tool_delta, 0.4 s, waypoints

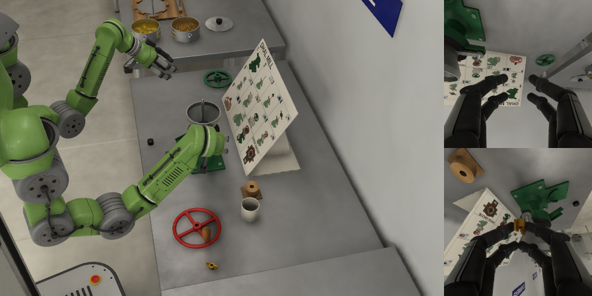R -13 1099 1109, 13 72 69, -98 0 19, 12, tips 19 -11 146, 18 18 147, -18 7 145, -18 -6 145. L -171 1041 1417, 65 71 28, -39 -1 92, 34, tips 18 25 146, 18 -25 146, -18 -25 147, -18 25 147. Base. Camera 1290, 1 71 70, 100 -1 0

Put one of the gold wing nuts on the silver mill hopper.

R474518532502499501488t500511495i500483494m500489495r500510495 L500500500500500500501t500501501i500500500m500500500r500500500 B500500500
